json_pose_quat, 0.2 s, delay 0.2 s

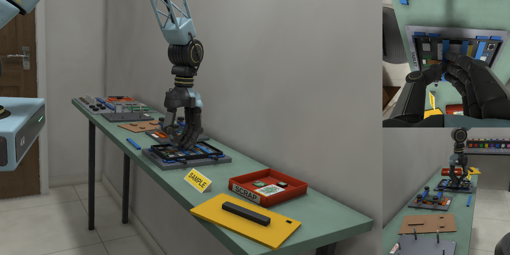R 571 244 57, 1 -2 -100, 96 27 0, 0, tips 0 -9 175, 30 6 177, 0 8 178, -30 6 177. Camera 334 -782 360, 25 94 -23, 97 -23 8
{"arm": {"position": [0.571, 0.244, 0.057], "rotation": [0.010, 0.605, 0.796, -0.006], "gripper": 0.000, "thumb": [0.000, -0.009, 0.175], "index": [0.030, 0.006, 0.177], "middle": [0.000, 0.008, 0.178], "ring": [-0.030, 0.006, 0.177]}}

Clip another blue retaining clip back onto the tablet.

{"arm": {"position": [0.571, 0.242, 0.045], "rotation": [0.002, 0.605, 0.796, 0.000], "thumb": [0.000, 0.022, 0.155], "index": [0.030, -0.011, 0.169], "middle": [0.000, -0.010, 0.169], "ring": [-0.030, -0.010, 0.169]}}
